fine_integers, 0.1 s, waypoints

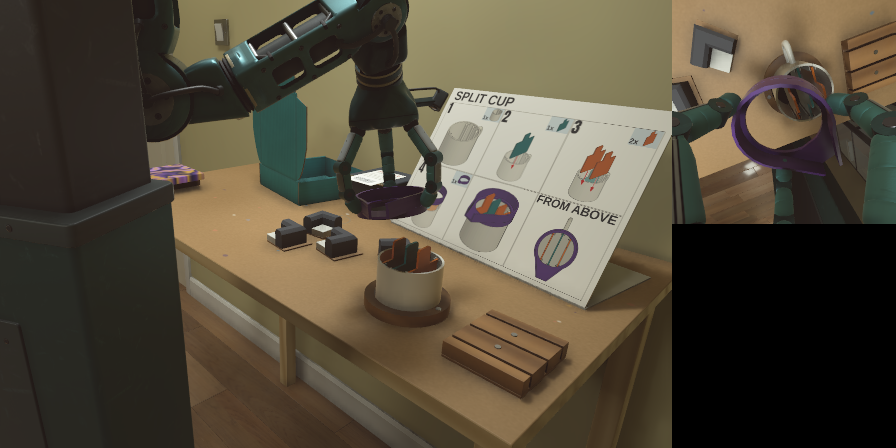R 245 -243 148, -8 -17 -98, -98 -18 11, 90, tips 0 -54 152, 46 26 152, -46 27 152. Base. Camera -397 -348 341, 90 26 -34, 28 -96 2
24485,-24266,14827,22846,-18859,729,8991,0,-5366,15211,4581,2645,15216,-4609,2661,15220,0,0,0

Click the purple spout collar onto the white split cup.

21852,-27838,14167,19533,-24386,169,7506,0,-2806,14746,1031,45,14016,-1009,111,14019,1,0,2
